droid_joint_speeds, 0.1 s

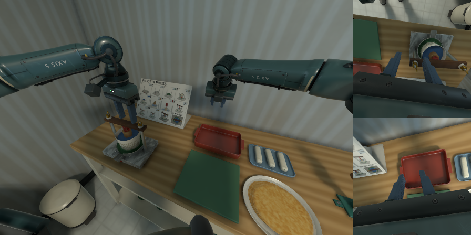R joints 111 16 -108 71 -95 73 68, 642 -93 1132, 50 -10 -86, -21 -98 -1, 34. L joints 115 53 -96 105 -72 100 -148, 430 244 1157, 1 0 -100, 35 94 1, 50. Torso joints 447. Base. Head 10 34. Camera 116 15 1393, 81 14 -56, 17 -99 0

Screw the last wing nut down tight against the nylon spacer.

[0.00, 0.00, 0.00, 0.00, 0.00, 0.00, 0.00, 0.69, 0.06, 0.12, 0.09, 0.24, 0.10, 0.08, 0.16, 0.55, 0.000, 0.000, 0.000, 0.00, 0.00, 0.00]
